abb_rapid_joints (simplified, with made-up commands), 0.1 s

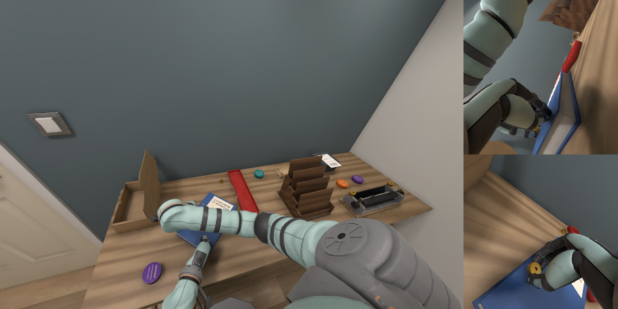R joints 36 20 -44 97 52 -140 148, 469 -146 46, 0 -1 -100, 65 -76 1, 15, tips 12 25 105, 20 53 105, 5 51 105. L joints 16 8 -64 97 -35 -35 47, 353 -143 41, 63 -29 -72, -33 73 -59, 0, tips 10 -38 103, 18 -41 105, 3 -42 106. Torso joints 282. Base. Camera 107 -53 644, 62 -49 -61, -59 -81 5
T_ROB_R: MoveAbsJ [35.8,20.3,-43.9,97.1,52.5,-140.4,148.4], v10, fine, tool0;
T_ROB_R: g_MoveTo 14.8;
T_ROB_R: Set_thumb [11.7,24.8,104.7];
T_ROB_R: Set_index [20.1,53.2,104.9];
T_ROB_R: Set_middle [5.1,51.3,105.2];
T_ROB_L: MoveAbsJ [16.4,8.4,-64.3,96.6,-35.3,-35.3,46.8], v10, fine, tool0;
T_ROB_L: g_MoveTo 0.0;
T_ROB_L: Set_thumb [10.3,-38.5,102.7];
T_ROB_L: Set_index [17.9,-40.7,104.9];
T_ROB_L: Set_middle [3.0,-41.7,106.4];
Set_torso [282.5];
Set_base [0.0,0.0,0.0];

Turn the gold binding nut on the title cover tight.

T_ROB_R: MoveAbsJ [39.5,32.4,-53.3,104.1,49.5,-118.0,128.0], v500, fine, tool0;
T_ROB_R: g_MoveTo 16.3;
T_ROB_R: Set_thumb [11.7,24.2,104.6];
T_ROB_R: Set_index [20.2,53.9,105.1];
T_ROB_R: Set_middle [5.2,52.0,105.3];
T_ROB_L: MoveAbsJ [16.4,8.4,-64.3,96.2,-35.3,-35.2,46.9], v20, fine, tool0;
T_ROB_L: Set_thumb [13.0,-40.8,102.3];
T_ROB_L: Set_index [17.3,-35.3,103.1];
T_ROB_L: Set_middle [3.8,-37.0,103.7];
Set_base [0.0,-0.1,0.0];
